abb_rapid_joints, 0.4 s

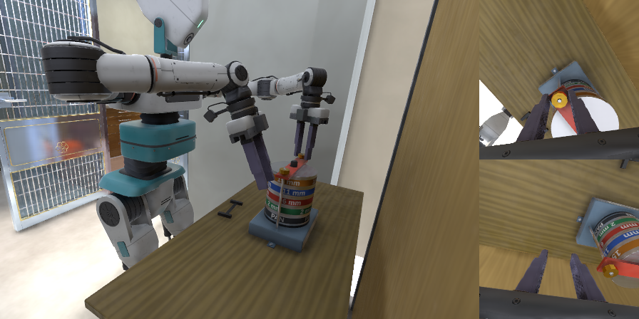R joints 97 49 -91 113 -104 80 -113, 518 -190 999, 40 4 -91, 1 100 5, 44. L joints 92 18 -81 66 -92 100 104, 564 113 1002, 0 0 -100, 83 -56 0, 38. Torso joints 370. Base. Camera 657 -741 1224, -34 89 -30, 92 38 7
T_ROB_R: MoveAbsJ [97.2,49.0,-90.8,113.3,-104.5,80.0,-113.0], vmax, fine, tool0;
T_ROB_R: g_MoveTo 44.2;
T_ROB_L: MoveAbsJ [92.5,18.2,-81.2,66.0,-91.7,99.5,103.7], vmax, fine, tool0;
T_ROB_L: g_MoveTo 37.6;
Set_torso [369.8];
Set_base [0.0,0.0,0.0];

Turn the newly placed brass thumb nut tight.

T_ROB_L: MoveAbsJ [93.1,18.3,-82.5,65.8,-90.5,98.8,152.2], vmax, fine, tool0;
